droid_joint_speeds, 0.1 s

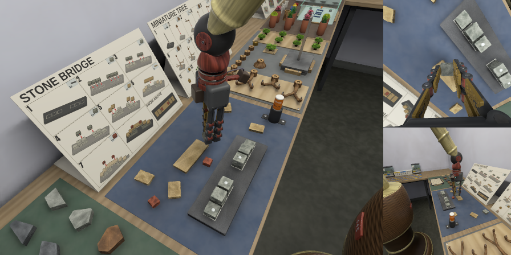R joints 5 22 37 87 0 33 -56, 602 -45 80, 2 0 -100, -78 63 -2, 29. Torso joints 265. Base. Camera 397 365 545, 39 -60 -70, -86 -51 -4

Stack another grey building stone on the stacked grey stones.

[-0.32, -0.38, 0.15, 0.43, -0.09, -0.20, -0.66, 0.82, 0.000, 0.000, 0.000, 0.00]
